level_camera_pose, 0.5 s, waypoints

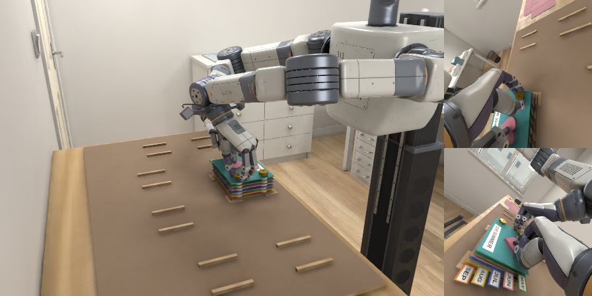R 23 442 976, 17 86 -48, 29 -51 -81, 0, tips 21 44 81, 17 51 125, 6 43 75, -10 40 66, -22 39 60. L 33 444 890, 0 100 2, -79 -1 61, 16, tips 15 -32 124, 24 -63 125, 6 -63 125, -10 -43 56, -22 -42 51. Base. Camera 518, -1 39 92, 100 2 0
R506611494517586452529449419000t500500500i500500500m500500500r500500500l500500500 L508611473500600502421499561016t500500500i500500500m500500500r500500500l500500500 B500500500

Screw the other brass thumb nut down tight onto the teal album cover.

Rt501500500i499503500 L508611472500600501421499561024t500505500i500495500m500495500l501501501
